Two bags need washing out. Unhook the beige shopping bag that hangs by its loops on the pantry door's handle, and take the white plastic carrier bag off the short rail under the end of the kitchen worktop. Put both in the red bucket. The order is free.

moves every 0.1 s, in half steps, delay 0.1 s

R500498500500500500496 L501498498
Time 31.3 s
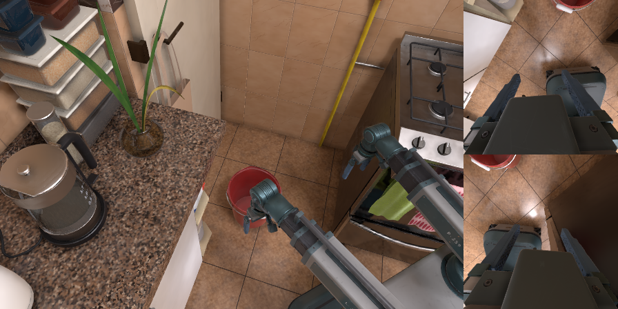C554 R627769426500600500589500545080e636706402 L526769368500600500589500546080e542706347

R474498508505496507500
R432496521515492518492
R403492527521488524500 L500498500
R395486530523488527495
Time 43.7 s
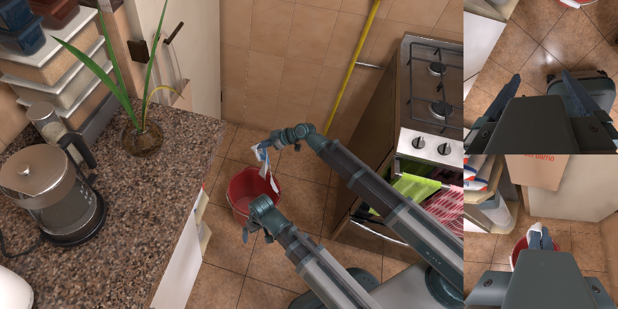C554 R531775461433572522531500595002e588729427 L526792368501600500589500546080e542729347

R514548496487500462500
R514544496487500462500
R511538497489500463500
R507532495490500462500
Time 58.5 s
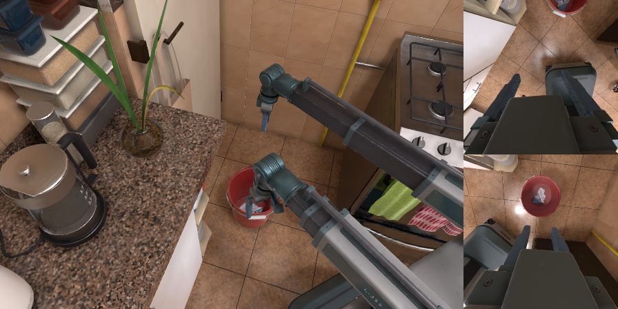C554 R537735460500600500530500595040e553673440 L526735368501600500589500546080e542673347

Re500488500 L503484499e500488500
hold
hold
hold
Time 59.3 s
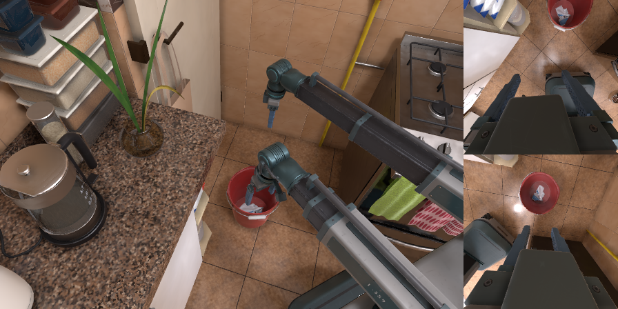C554 R544733462500600500523500597048e558670442 L525732380492600506587504550080e544670353

R568496518501480498500 L487482615521488524500
R568496518500480500507 L489480616521488524485
R567496520501480498500 L488476613521488524500
R567496520499480497507 L488472613521488524494
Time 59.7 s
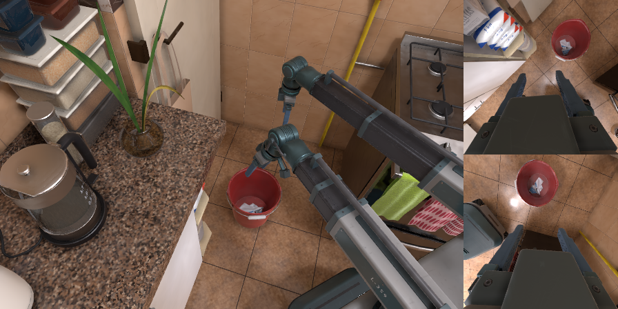C554 R558732466501600500509499600067e570669444 L522729405475595518581510558057e550669368

R567496520499482497500 L488468613521488524500
R569496521501482498506 L488464613523488525494
R567496520501480498500 L487460610523486525500
R562496517500482500500 L483456606523486525495
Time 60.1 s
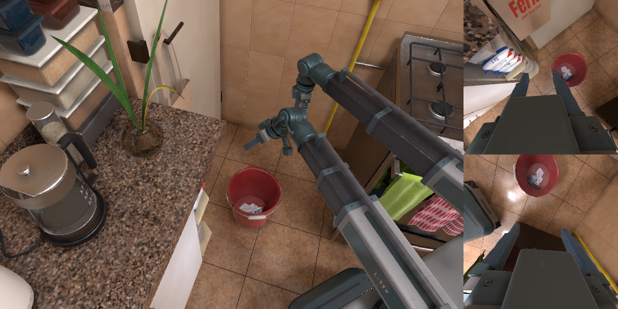C554 R572732471503600501495499600080e582670448 L520723429457585529573514567045e555670385

R540496511500488500500 L473450600523486527500
L457444591523486527500
L436440574523486527500
L419438557523486527500
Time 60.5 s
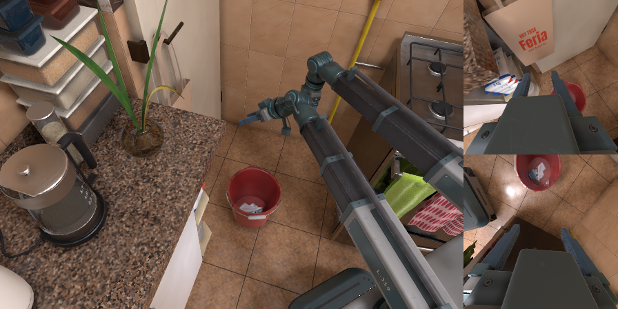C554 R579732473503600501488499599080e590669450 L512714450438570536562515577040e559669401

L410434545525486528500
L406430536524486530500
L406428531524486530500
L408426528524486530500
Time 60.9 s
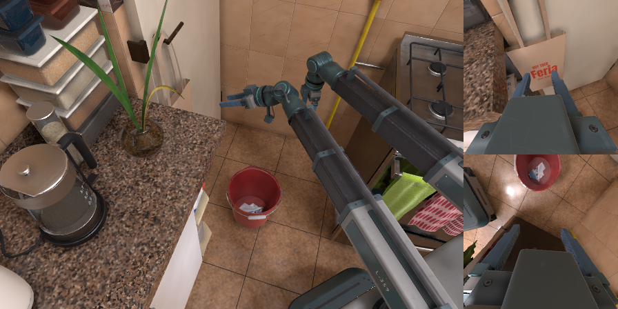C554 R579732473503600501488499599080e589669450 L493701459422550538551513585040e552669409

L413424523525486528500
R501496498 L415422520525486528500
L415422516522486529500
L416424514521486528500
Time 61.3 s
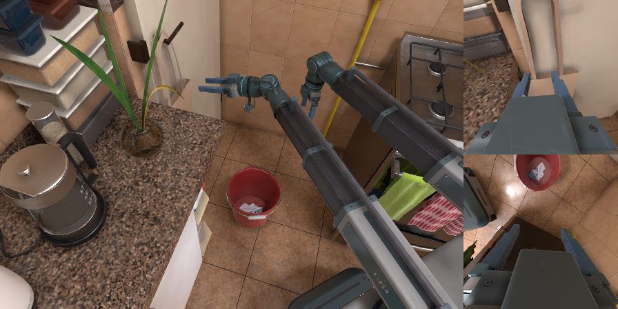C554 R579732473503600501488499599080e589670450 L474687464411527536539507592040e542670416

L419436516519488523500
L421450517515490518500
L426468517509494512500
L430480517
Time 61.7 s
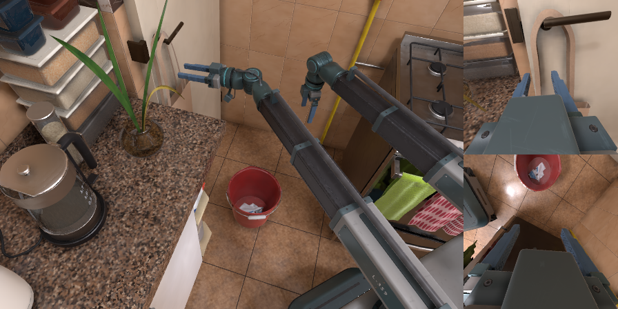C554 R579733473503600501488499599080e589669450 L455675469405508531531501595040e526669426

L434488518
L440492516502500501500
L462494510
hold
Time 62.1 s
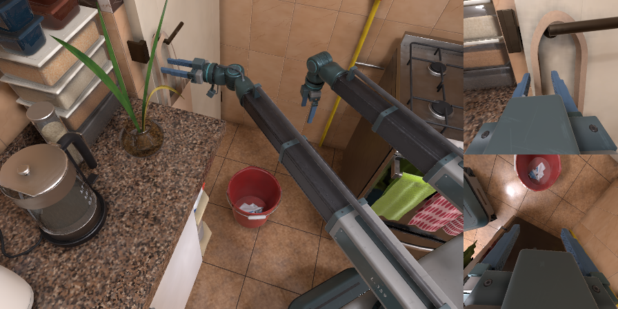C554 R579733473503600501488499599080e590669450 L443675472405507531531500595040e515669430

L501494498
hold
hold
hold
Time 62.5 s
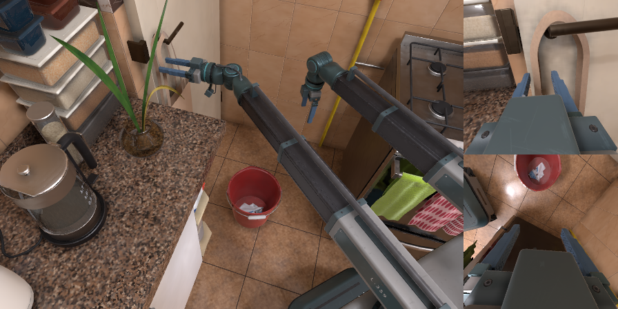C554 R579733473503600501488499599080e589669450 L443674472405507531531500595040e515669430

hold
L502494497
hold
hold
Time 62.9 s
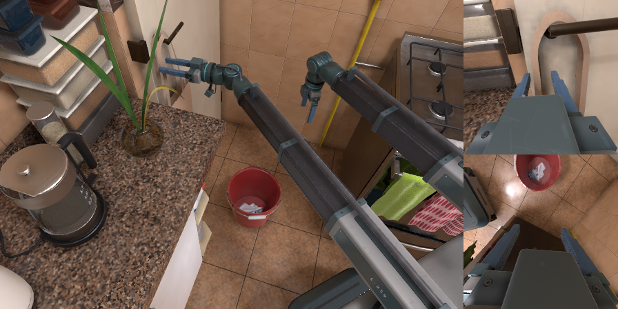C554 R579733473503600501488499599080e589669450 L443674472405507531531500595040e515669430

hold
L500494500500500500490
L497494498
L491494495
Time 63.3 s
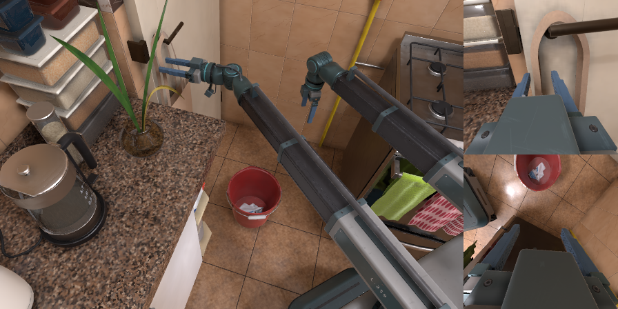C554 R579733473503600501488499599080e589669450 L443674472405507531531500595040e515669430

L490494494
L489494496
L490494497
L491496499
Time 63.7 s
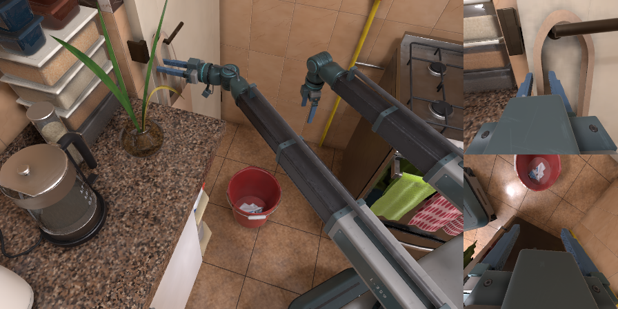C554 R579733473503600501488499599080e589669450 L440674471405507531531500595030e513669429

L490496501
L489494503
L490494501
L492494502
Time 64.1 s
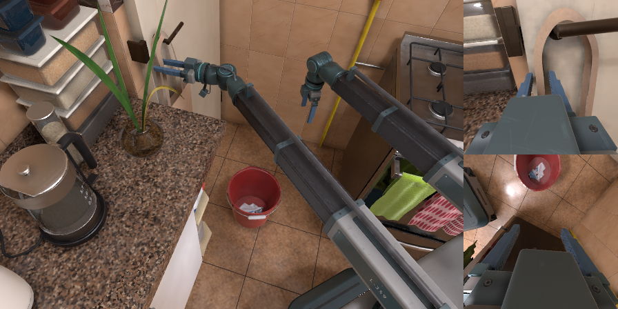C554 R579733473503600501488499599080e589669450 L438674472405507531531500595030e511669430

L490494501
L489494503
L490494501
L490496501
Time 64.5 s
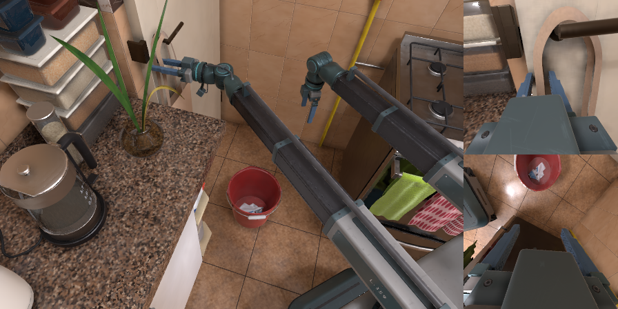C554 R579733473503600501488499599080e589670450 L436674473405507531531500595030e509669431

L501494498
hold
hold
hold
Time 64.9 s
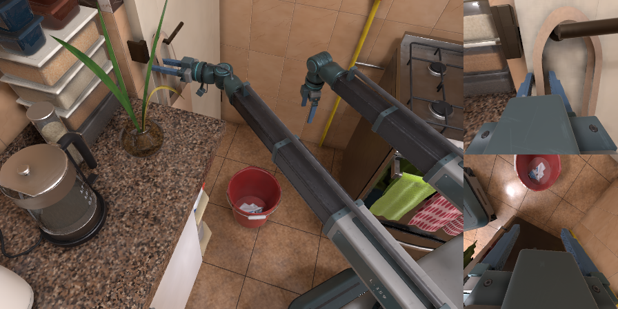C554 R579733473503600501488499599080e589669450 L436674473405507531531500595030e508669431

hold
hold
L501496498500500500470
hold
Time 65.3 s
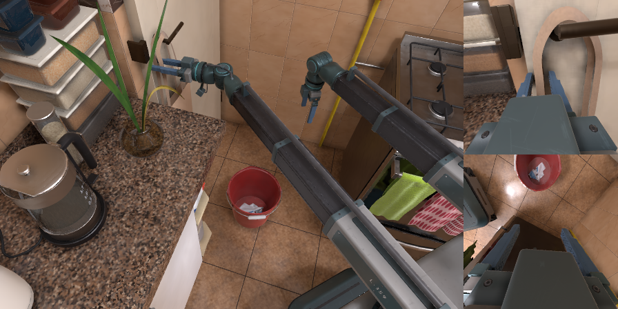C554 R579733473503600501488499599080e589669450 L436674473405507531531500595030e508669431

hold
L501494498
hold
hold
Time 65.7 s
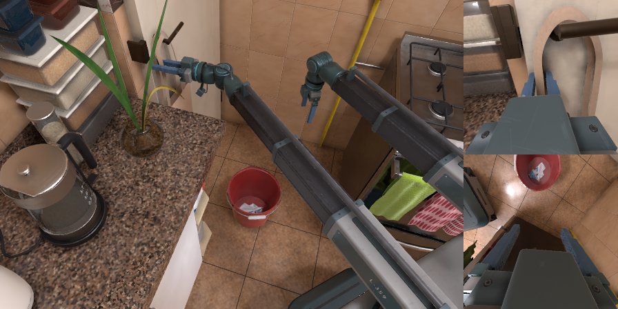C554 R579733473503600501488499599080e589669450 L436674473405507531531500595012e508669431

hold
hold
hold
hold
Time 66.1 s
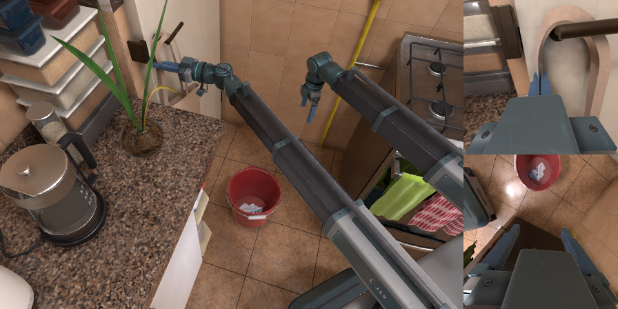C554 R579733473503600501488499599080e589670450 L436674473405507531531500595001e508670431

hold
hold
hold
hold
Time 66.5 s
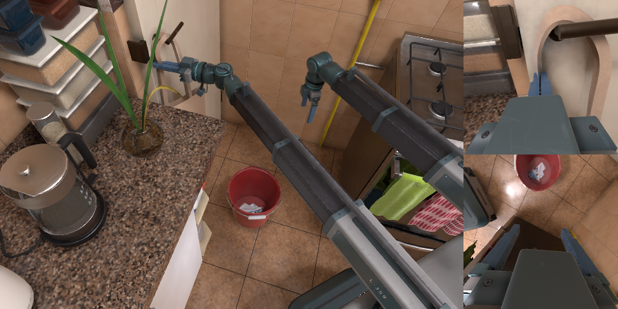C554 R579733473503600501488499599080e589670450 L436674473405507531531500595001e508669431

hold
hold
hold
hold
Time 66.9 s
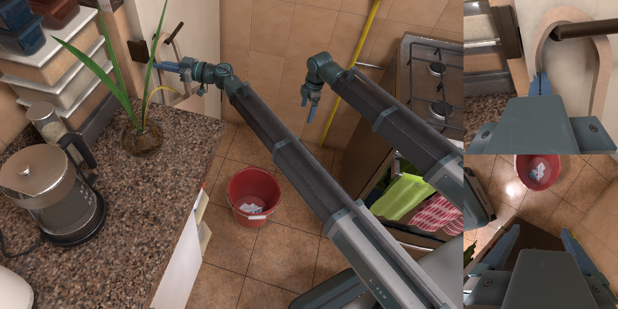C554 R579733473503600501488499599080e590669450 L436674473405507531531500595001e508669431

hold
hold
hold
hold
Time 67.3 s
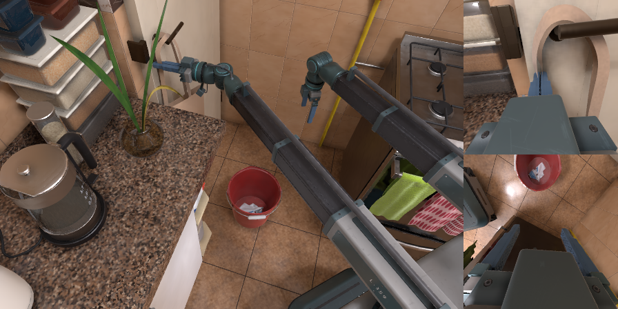C554 R579733473503600501488499599080e589669450 L436674473405507531531500595001e508669431

hold
hold
hold
hold
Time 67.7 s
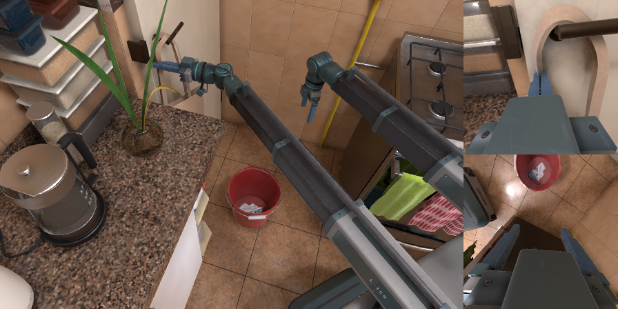C554 R579733473503600501488499599080e589669450 L436674473405507531531500595001e508669431

hold
hold
hold
hold
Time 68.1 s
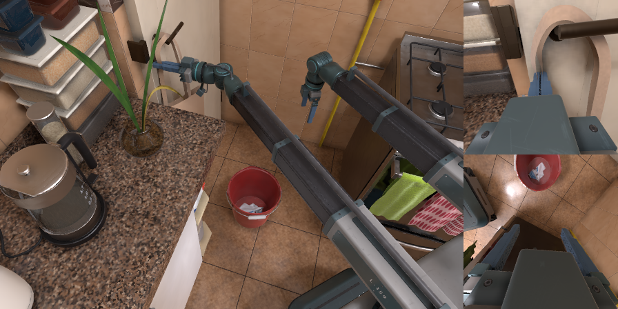C554 R579733473503600501488499599080e589669450 L436674473405507531531500595001e508669431

hold
hold
hold
hold
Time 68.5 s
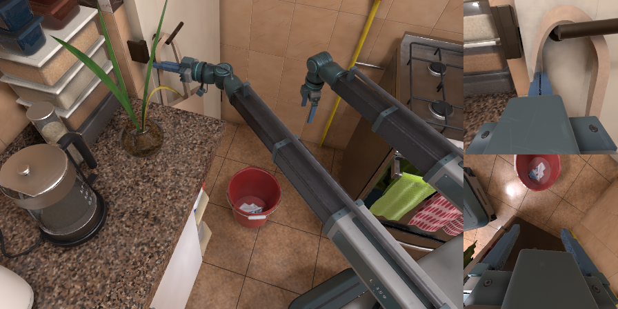C554 R579733473503600501488499599080e589669450 L436674473405507531531500595001e508669431

hold
hold
hold
hold
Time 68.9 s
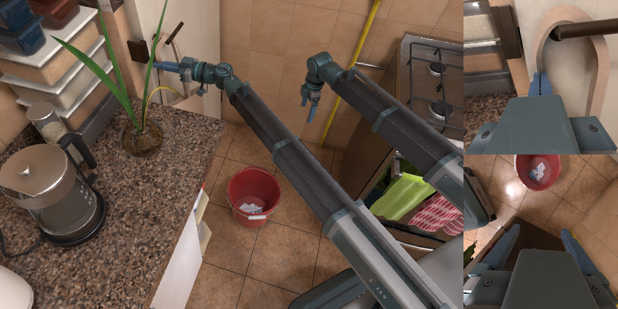C554 R579733473503600501488499599080e589669450 L436674473405507531531500595001e508669431

hold
hold
hold
hold
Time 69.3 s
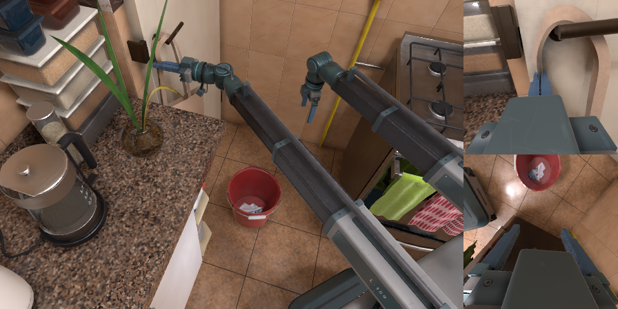C554 R579733473503600501488499599080e589669450 L436674473405507531531500595001e508669431

hold
hold
hold
L505494496
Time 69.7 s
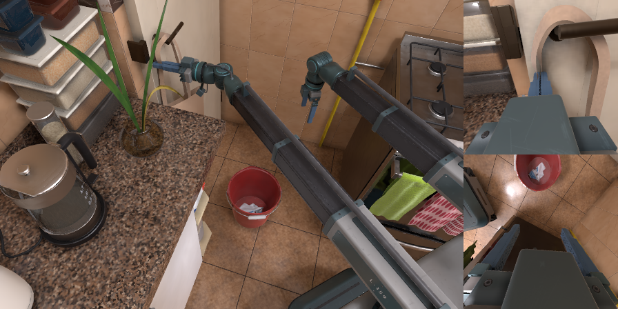C554 R579733473503600501488499599080e589669450 L436674473405507531531500595001e508669431

L527494490
L552490482501500503500
L566484478501500505500
L565474480504500509500
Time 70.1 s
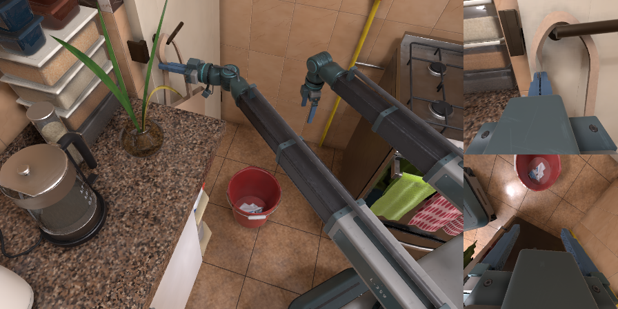C554 R579733473503600501488499599080e589670450 L443673470405505531531500595001e513670429

L550450485507500520500
L536426490510500531500
L528416495511500537500
L525412501511502537500
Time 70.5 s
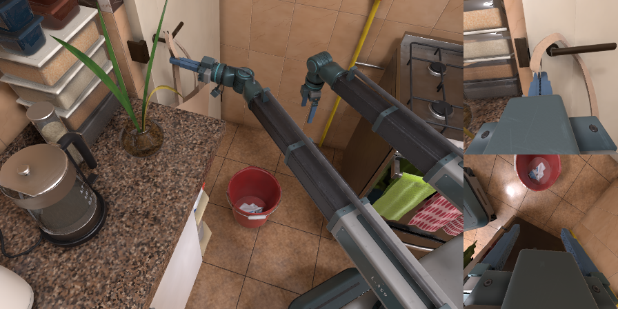C554 R579733473503600501488499599080e589669450 L452663468405489531531500595001e523669425

L524414514514506536500
L525418533514510536500
L525430556513516530500
L527444573509522524500
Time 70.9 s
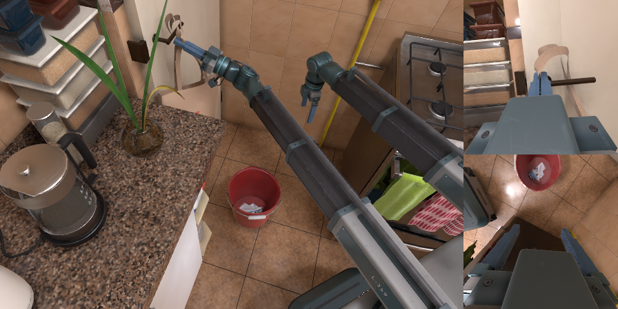C554 R579732473503600501488499599080e589669450 L457647473413464533536500593001e524669427

L529464586505526515500
L529480590503528506500
L532490592501528503500
L533496591500530500500
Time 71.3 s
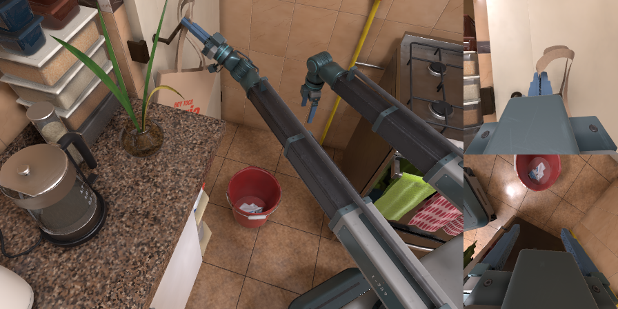C554 R579733473503600501488499599080e589670450 L463642491424455546552500585001e522670437

L540500587498530499500
L543504585497528498500
L550508582496526495500
L556512574494524494500
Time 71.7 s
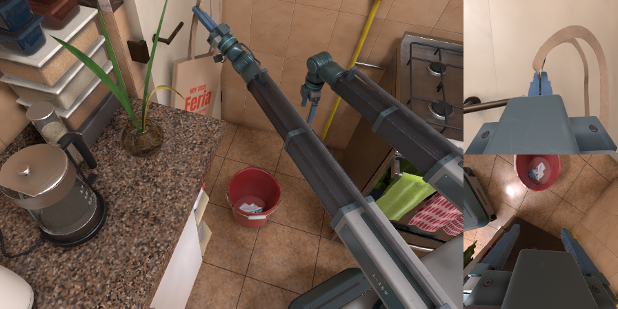C554 R579733473503600501488499599080e589669450 L471643510434457562568500573001e523669446

L567512548494520494500
L575512513494514494500
L576508472493506496500
L573506441495500497500
